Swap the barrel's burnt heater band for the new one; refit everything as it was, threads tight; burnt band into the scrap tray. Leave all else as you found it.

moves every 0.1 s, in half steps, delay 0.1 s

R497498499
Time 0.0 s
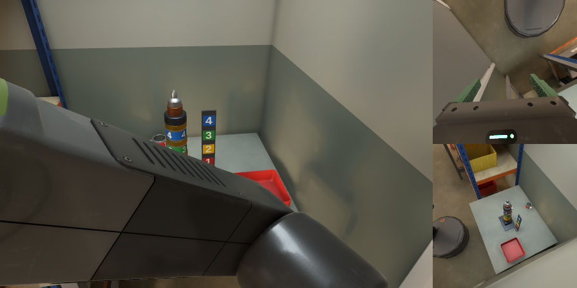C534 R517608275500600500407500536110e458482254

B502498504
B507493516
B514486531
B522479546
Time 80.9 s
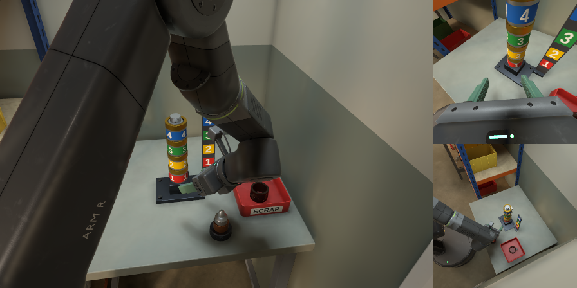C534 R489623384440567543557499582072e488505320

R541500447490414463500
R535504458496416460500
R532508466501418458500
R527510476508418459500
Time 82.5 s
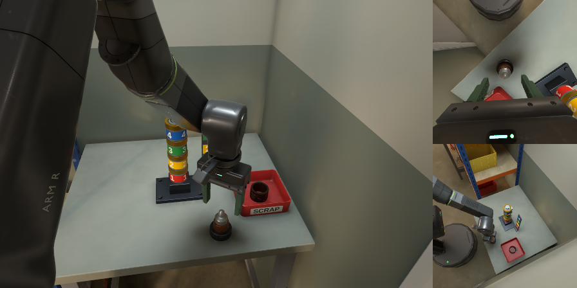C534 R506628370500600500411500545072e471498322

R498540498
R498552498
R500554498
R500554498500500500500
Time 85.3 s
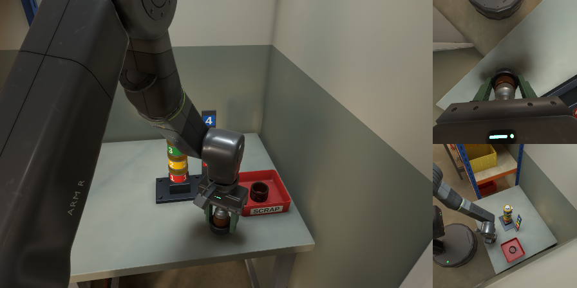C534 R506643369500600500410500544056e474508330

R484392525500444500500
R478398533500422498500
R474404540500406498500
R471406542500400500500
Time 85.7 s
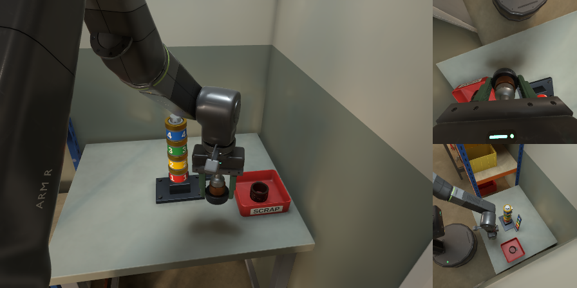C534 R502621375500600500400500498056e468497321

R471408544500396500500
R471408544500396500500
R471408544500396500500
R471410544502394500500
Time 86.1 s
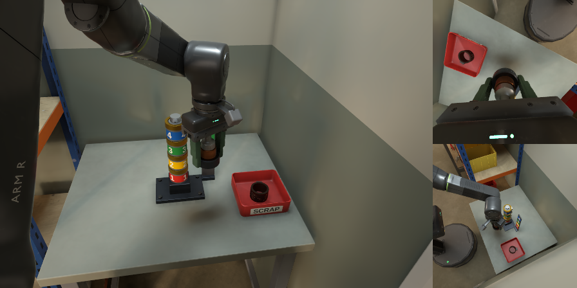C534 R496602385500600500429500429056e462492317

R469418542502394500500
R467428542500396500500
R464440540500396500500
R462452538500394500500
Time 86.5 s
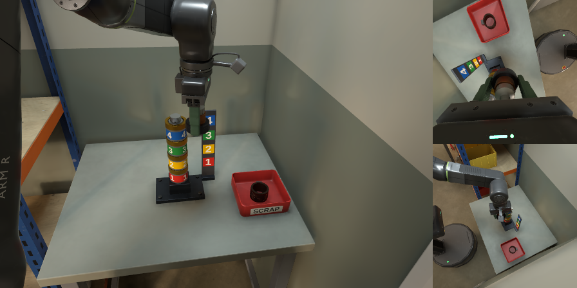C534 R489586395500600500500500400056e458491316

R460460537502394500500
R458470537502396500500
R458482537500396500500
R458496533500402500500
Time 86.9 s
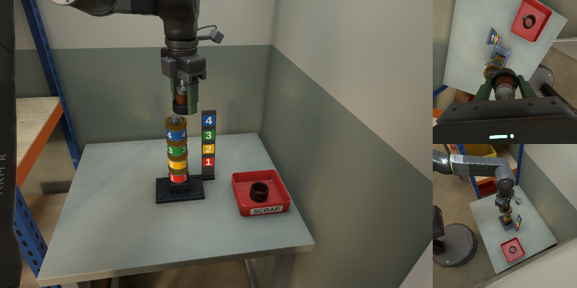C534 R481580403500600500570500429056e454492318

R469518524500428500500
R481534511502456500500
R492524504502480500500
R498504498
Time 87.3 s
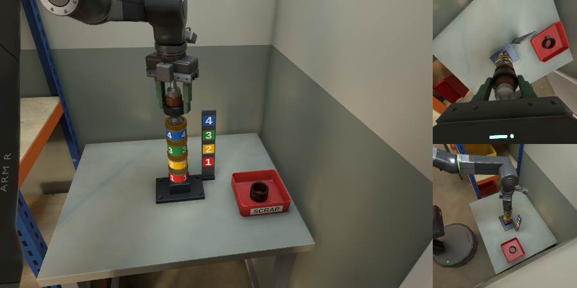C534 R475585408500600500595500468056e451496323

R500494496500500500500
hold
hold
R498496498
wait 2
